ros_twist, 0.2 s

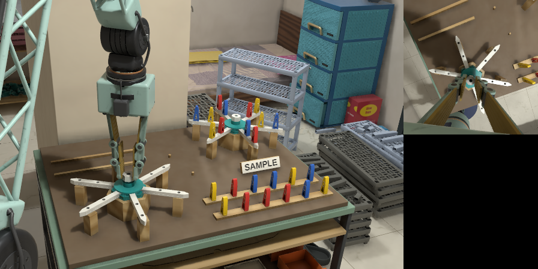R 460 -340 909, 0 0 -100, -48 -88 0, 27. Base. Camera -568 -77 1538, 82 -36 -45, -39 -92 5

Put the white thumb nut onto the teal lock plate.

twist: {linear: {x: 0.002, y: 0.003, z: -0.002}, angular: {x: -0.01, y: 0.01, z: -1.57}}
gripper: {position: 0.000}
cmd_vel: {linear: {x: 0.000, y: 0.000}, angular: {z: 0.00}}
